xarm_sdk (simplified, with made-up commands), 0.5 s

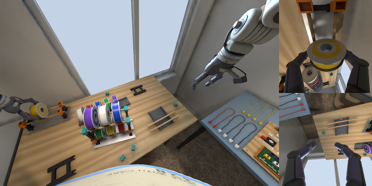R 417 -270 1107, 17 0 -99, -28 96 -5, 52, tips 0 -34 146, 0 34 147. L 382 641 895, 25 -14 -96, 88 45 17, 82, tips 0 52 146, 0 -46 147. Base. Camera 98 5 1399, 67 2 -74, 3 -100 0
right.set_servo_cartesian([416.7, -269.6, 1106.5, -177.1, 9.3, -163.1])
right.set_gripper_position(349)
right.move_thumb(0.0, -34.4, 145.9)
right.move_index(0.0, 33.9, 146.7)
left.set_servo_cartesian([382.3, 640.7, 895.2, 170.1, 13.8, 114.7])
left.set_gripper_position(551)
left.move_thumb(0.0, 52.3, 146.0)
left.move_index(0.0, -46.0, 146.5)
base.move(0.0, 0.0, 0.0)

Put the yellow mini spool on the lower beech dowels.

right.set_servo_cartesian([416.9, -269.7, 1106.4, -177.1, 9.3, -163.1])
right.set_gripper_position(350)
right.move_thumb(0.0, -34.1, 146.2)
right.move_index(0.0, 34.3, 146.8)
left.set_servo_cartesian([382.8, 641.1, 893.7, 170.1, 13.8, 114.7])
left.set_gripper_position(531)
left.move_thumb(0.0, 53.4, 146.0)
left.move_index(0.0, -47.0, 146.5)
base.move(-0.1, 0.1, 0.0)
